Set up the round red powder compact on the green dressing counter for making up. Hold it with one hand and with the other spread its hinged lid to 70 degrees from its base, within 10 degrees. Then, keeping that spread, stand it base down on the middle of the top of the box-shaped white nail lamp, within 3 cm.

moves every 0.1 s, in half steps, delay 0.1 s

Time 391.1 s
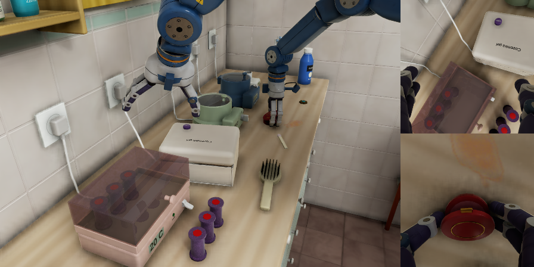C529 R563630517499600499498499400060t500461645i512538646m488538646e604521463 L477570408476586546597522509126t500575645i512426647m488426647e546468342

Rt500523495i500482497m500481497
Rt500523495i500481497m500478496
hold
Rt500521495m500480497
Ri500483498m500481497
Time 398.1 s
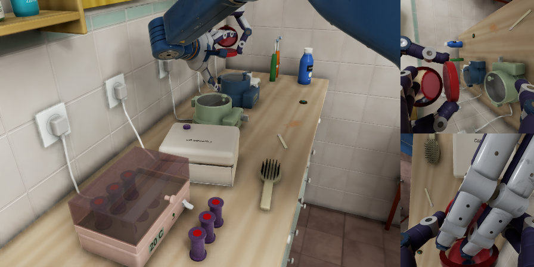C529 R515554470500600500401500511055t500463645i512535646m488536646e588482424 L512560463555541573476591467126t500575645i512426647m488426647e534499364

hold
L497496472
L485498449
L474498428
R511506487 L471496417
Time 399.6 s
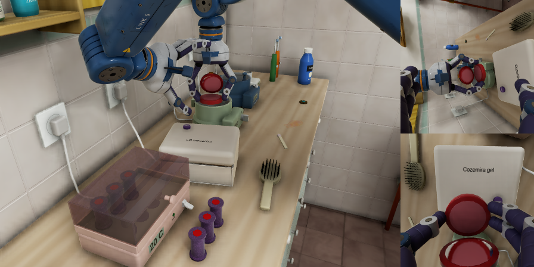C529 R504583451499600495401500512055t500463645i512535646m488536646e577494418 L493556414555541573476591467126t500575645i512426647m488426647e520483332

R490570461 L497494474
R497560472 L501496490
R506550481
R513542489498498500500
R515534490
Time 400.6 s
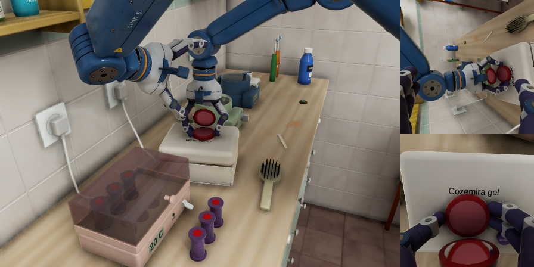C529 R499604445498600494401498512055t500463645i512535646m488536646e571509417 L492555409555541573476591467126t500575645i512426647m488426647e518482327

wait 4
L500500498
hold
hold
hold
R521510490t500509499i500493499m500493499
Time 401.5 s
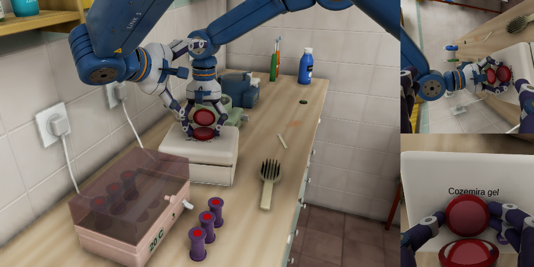C529 R499604445498600494401498512055t500463645i512535646m488536646e571509417 L492555409555541573476591467126t500575645i512426647m488426647e518482327

R523508490t500499500i500499500m500499500
Rt500498500i500502500m500502500
Rt500496500i500504500m500504500
Rt500491500i500512500m500511500
R519506488t500488500i500513500m500513500
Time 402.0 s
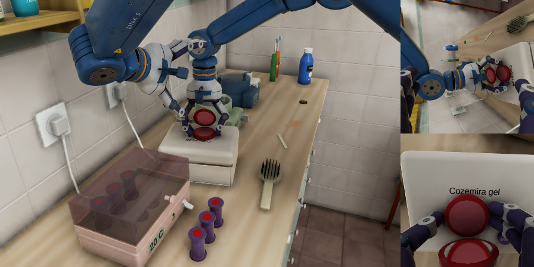C529 R499604445498600494401499512061t500459645i512537646m488538646e571508417 L492555410555541573476591467126t500575645i512426647m488426647e518482327

R519496488t500488500i500509500m500513500 L502498498
R519482486t500496500m500507500
R519464486t500501500m500500501
R519450486m500497500
R521436490498500498500
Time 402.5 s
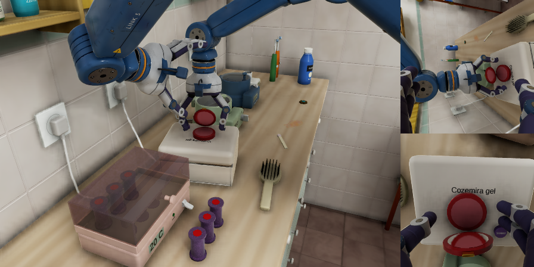C529 R499598445498600494401499512082t500450645i512547647m488550647e572505416 L492555410555541573476591467126t500575645i512426647m488426647e518482327

R525426493m500498500
R532416503
R539414512498500498500
R544424521
R549440527
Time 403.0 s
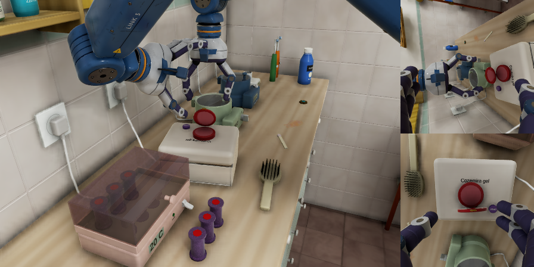C529 R503576448497600494401498512080t500451645i512548647m488548647e577492414 L492555410555541573476591467126t500575645i512426647m488426647e518482327

R549458529
R543470526
R526486513
R512494501
R504498496502498500500
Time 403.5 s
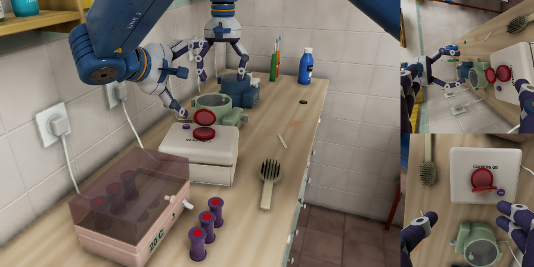C529 R511568455498600493401499512080t500451645i512548647m488548647e584484417 L492555410555541573476591467126t500575645i512426647m488426647e518482327

R503498494
hold
hold
hold
hold
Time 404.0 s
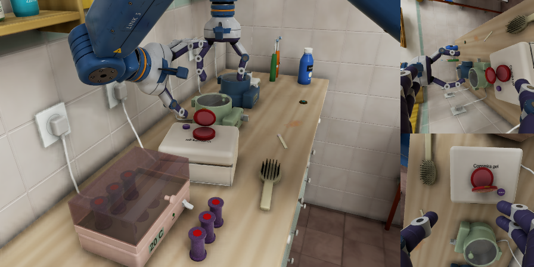C529 R511568455498600493401499512080t500451645i512548647m488548647e584484417 L492555410555541573476591467126t500575645i512426647m488426647e518482327

hold
hold
hold
hold
hold
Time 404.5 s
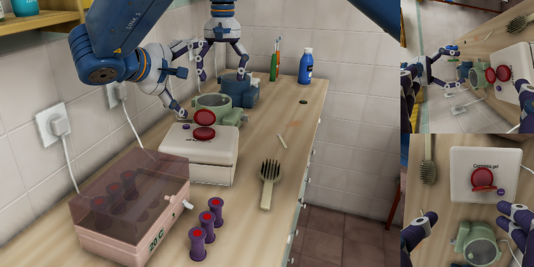C529 R511568455498600493401499512080t500451645i512548647m488548647e584484417 L492555410555541573476591467126t500575645i512426647m488426647e518482327

done
